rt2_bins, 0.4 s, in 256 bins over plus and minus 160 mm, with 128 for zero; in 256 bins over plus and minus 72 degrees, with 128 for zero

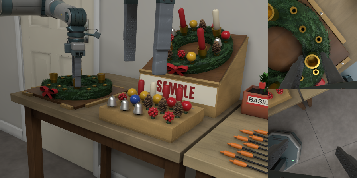R 456 -393 269, 0 0 -100, 0 -100 0, 128. L 449 225 75, 0 0 -100, -2 -100 0, 46. Base. Camera 230 -881 358, 38 89 -26, 92 -38 4

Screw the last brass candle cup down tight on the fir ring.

0 128 128 128 128 128 128 0 128 128 163 128 128 128 164 128 128 128
